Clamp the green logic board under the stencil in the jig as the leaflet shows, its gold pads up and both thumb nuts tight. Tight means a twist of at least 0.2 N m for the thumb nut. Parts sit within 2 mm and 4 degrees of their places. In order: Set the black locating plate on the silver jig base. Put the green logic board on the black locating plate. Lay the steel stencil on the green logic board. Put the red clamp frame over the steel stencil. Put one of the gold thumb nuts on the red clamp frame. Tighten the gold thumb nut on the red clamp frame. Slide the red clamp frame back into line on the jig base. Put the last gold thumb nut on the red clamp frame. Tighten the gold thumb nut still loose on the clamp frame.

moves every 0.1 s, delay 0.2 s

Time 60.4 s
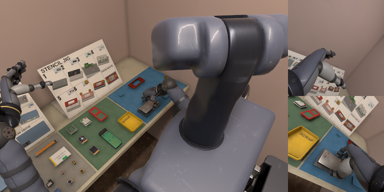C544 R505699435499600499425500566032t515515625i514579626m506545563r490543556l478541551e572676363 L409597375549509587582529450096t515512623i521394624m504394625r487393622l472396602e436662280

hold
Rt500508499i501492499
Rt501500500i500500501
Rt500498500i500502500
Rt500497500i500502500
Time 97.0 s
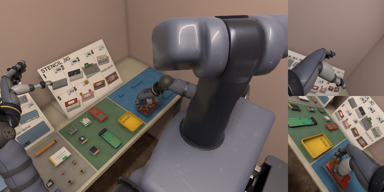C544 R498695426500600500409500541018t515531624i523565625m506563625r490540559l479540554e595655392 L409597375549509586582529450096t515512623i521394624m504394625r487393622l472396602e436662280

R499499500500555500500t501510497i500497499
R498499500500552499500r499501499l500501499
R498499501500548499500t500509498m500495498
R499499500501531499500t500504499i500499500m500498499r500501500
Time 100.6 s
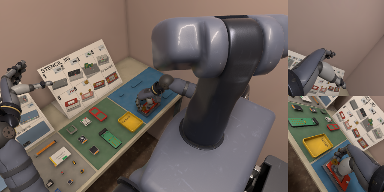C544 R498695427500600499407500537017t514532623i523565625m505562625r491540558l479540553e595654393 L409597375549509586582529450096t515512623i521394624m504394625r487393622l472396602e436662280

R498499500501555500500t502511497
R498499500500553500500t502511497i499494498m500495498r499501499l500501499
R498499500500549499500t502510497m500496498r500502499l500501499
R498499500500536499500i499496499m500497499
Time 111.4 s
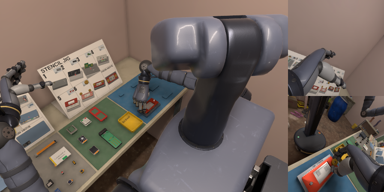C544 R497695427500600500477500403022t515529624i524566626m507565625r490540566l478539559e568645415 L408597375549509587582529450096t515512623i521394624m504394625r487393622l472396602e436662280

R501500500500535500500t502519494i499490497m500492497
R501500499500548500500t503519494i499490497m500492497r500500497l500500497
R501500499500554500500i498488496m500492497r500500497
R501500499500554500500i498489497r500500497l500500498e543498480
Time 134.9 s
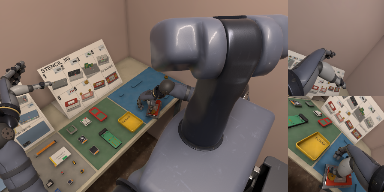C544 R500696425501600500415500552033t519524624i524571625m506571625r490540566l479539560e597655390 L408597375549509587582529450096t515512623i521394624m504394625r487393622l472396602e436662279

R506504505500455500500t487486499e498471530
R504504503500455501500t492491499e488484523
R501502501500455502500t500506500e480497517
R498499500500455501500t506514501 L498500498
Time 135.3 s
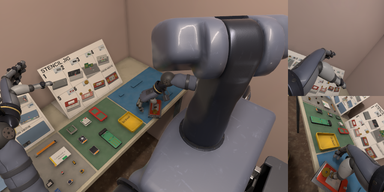C544 R502697426502600501401503489051t508506624i523571625m506571625r490540566l479539560e599641403 L409597375549509586582529450096t515512623i521394624m504394625r487393622l472396602e436662280

R498498499499455500500t507515500
R498499500499455500500t504503500m500499500
R498501500499455500500t500509499i500496500m500495499r500500499l500500499
R496501501500461500500t496510499r500500497l500500498
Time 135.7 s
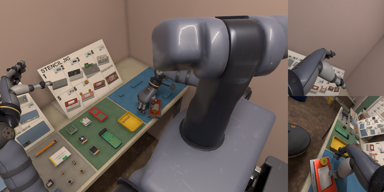C544 R502697426500600502430502429045t518511625i523571625m506571625r490540566l479539560e588642410 L409597375549509586582529450096t515512623i521394624m504394625r487393622l472396602e436662280

R495502501500476501500t491512499i500495500m500495499l501500497
R494502500500489501500t488513499i500495499m500495499r500500497
Rt486514499i499495499m500495499r500500497l501501497
Rt486515498i499495499m500495499
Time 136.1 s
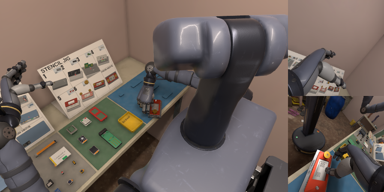C544 R503697426500600502469501405036t531515624i524567625m506566624r490540563l479539557e575643414 L409597375549509586582529450096t515512623i521394624m504394625r487393622l472396602e436662280

R493502499499499501500t486516498i499495499m500495499r500501498
Rt486517497i500495499m500495499r500501498l500501498
Rt486517497i500495499m500496499
R494501498t486518497i500495499m499496499r500501498
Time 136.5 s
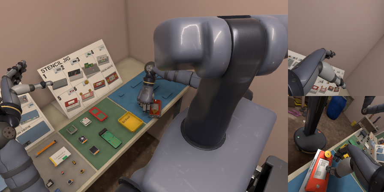C544 R503697427500600501470501404025t531520624i522560624m506559623r490541561l479540555e574643415 L409597375549509586582529450096t515512623i521394624m504394625r487393622l472396602e436662279

Rt487516497i500496499m499496499l500500499 L498501501
Rt487518496i500495499m500495499
Rt487519495i499494499m500495499r499501498l500500499
Rt487520495i499493499m500495499l500501499
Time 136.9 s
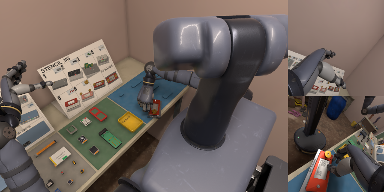C544 R503697427500600501471501404014t531526623i523556623m505554622r490542558l479541553e574643415 L409597375549509587582529450096t515512623i521394624m504394625r487393622l472396602e436662280

Rt487519495i499493498m500496499l500501499
Rt487520494i499492497m500496499r500501499
Rt487520494l500500499
Rt487520494
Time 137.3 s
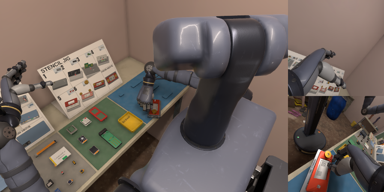C544 R503697426500600501471501404004t532532622i522552623m506548620r490542557l478542552e574643415 L409597375549509587582529450096t515512623i521394624m504394625r487393622l472396602e436662280

R492500497t487522492i499492497m500498499
R487498494t487521493m500499500
R484497494499507501500t486517494i500495498
R487497495499527501500t485512497i501499500m500502502
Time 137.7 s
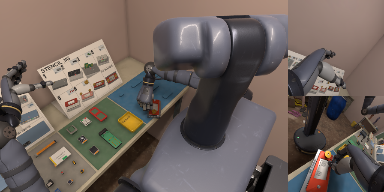C544 R502697426500600501471501404000t533539621i521549622m506545620r490543556l478542551e574643415 L409597375549509587582529450096t515512623i521394624m504394625r487393622l472396602e436662280

R493497496500536501500t484508498i501501501m500503502r500500499
R496498497500522501500t486504500i501500502m500499502
Rt488494504i502508503m501510504r500498507l501498506
hold
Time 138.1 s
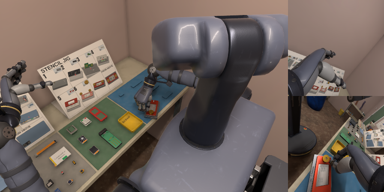C544 R499696425499600500443500418000t529543621i522548623m506547621r490543556l478542551e580644412 L409597375549509586582529450096t515512623i521394624m504394625r487393622l472396602e436662280

hold
Rt493498501
R500500500t494498500r500500502l500500502
Rt497500500r500500502
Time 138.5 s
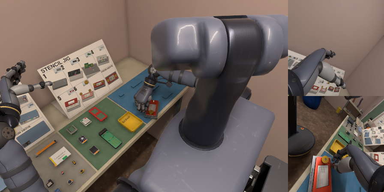C544 R498696424499600500438500421003t518538624i524556625m507556625r490541563l479540557e581644412 L408597375549509587582529450096t515512623i521394624m504394625r487393622l472396602e436662280

Rr500500502l500500502
Rt501500500
Rr500499501
Rt501496500i500504500m500504500
Rt500488500i500512500m500512500 L500500499
Rt500485500i500515500m500515500
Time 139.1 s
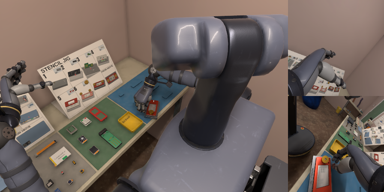C544 R498696424499600500438500421004t515537624i524556626m507557625r490541565l478539559e581644412 L409597375549509587582529450096t515512623i521394624m504394625r487393622l472396602e436662280

hold
Rt501491500
hold
Rt500498500
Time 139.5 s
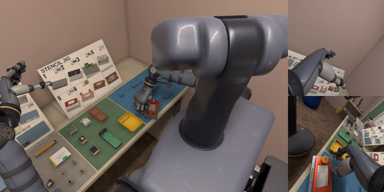C544 R498696424499600500438500421031t514525624i524570625m507571625r490540566l478540559e581644412 L408597375549509587582529450096t515512623i521394624m504394625r487393622l472396602e436662279

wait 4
Rt500500501
R499500500
hold
hold
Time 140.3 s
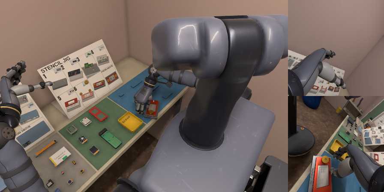C544 R498696424499600500438500422036t515521624i524572625m507572625r490540566l478540559e581644412 L409597375549509587582529450096t515512623i521394624m504394625r487393622l472396602e436662279

Rt500501500
Rt500501499
Rt500502499i500499500m500499500
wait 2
R502500499t499501500
R503500499
R504500498
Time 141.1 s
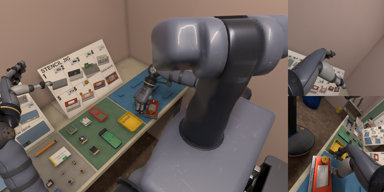C544 R498696425499600500438500421034t516522624i524571625m507571625r490540566l478540559e580644412 L409597375549509587582529450096t515512623i521394624m504394625r487393622l472396602e436662279

R505500498
R505500498
R504500498
R504500498t501499500
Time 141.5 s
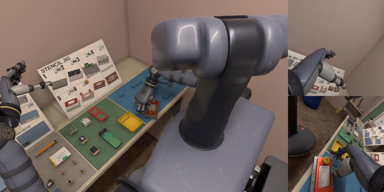C544 R500696424499600500438500421033t514523624i524571625m507571625r490540566l478540559e582643412 L409597375549509587582529450096t515512623i521394624m504394625r487393622l472396602e436662279

R504499498
R504499498
R504500499
R504500499
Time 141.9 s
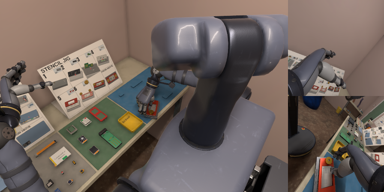C544 R501696423499600500438500421034t515522624i524571625m507571625r490540566l478540559e584643411 L409597375549509587582529450096t515512623i521394624m504394625r487393622l472396602e436662279

R504500498
R504500498
R504499498
R504499498
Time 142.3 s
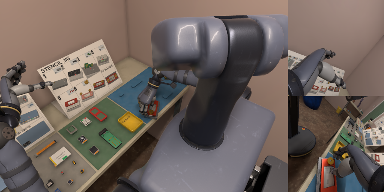C544 R503696422499600500438500421034t515522624i524571625m507571625r490540566l478540559e586642411 L409597375549509587582529450096t515512623i521394624m504394625r487393622l472396602e436662279

R504500498
R505500498
R505500498
R504500498
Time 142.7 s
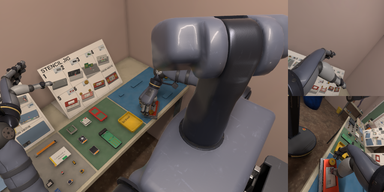C544 R505696421499600500438500421034t515522624i524571625m507571625r490540566l478540559e588641411 L409597375549509587582529450096t515512623i521394624m504394625r487393622l472396602e436662279

R503499498
R502499499500498499500
R501500500500496499500
R500500500500493500500
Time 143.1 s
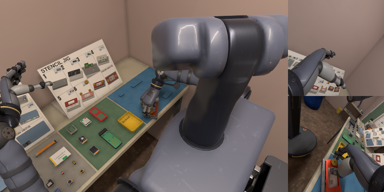C544 R507696421499600500438500421034t515522624i524571625m507571625r490540566l478540559e590640410 L409597375549509587582529450096t515512623i521394624m504394625r487393622l472396602e436662279

R500500500500489500500
R499500500500483500500t500504500i500497500m499498500
R499500500500478500500t500502500i500499500
R500500500500483500500t500505499i500497499m500498499
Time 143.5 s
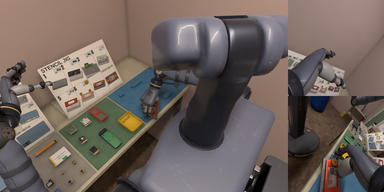C544 R507696421500600500447500415034t515522624i524571625m507571625r490540566l478540559e588640411 L409597375549509587582529450096t515512623i521394624m504394625r487393622l472396602e436662279

R500501500500491500500t500499500i500501500m501500500
Ri500501500
Rm500501501
hold
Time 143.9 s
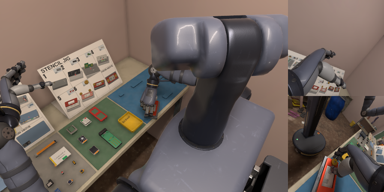C544 R507696421500600500468500405028t515526624i524568625m506569625r490540566l478540559e582642413 L408597375549509587582529450096t515512623i521394624m504394625r487393622l472396602e436662279

Rt500504500i500495500m499495500
hold
Rt500504500i500495500m500495500
Rt500504500i500495500m500495500
